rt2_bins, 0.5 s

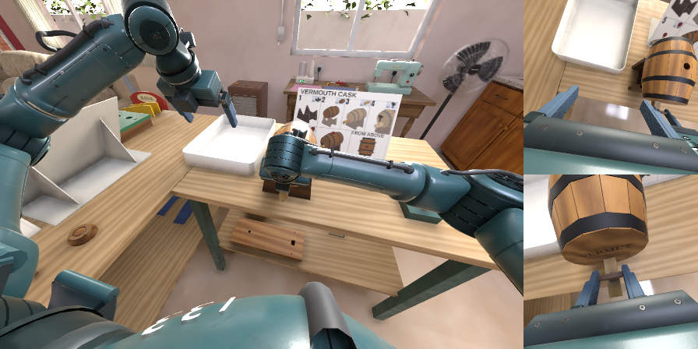R 481 54 148, 61 1 -79, 3 -100 0, 39. L 479 256 303, 50 1 -87, 3 -100 0, 110. Base. Camera 111 23 482, 73 20 -65, 27 -96 0

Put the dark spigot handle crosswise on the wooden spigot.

0 128 128 124 128 128 128 110 128 128 128 128 128 128 0 128 128 128
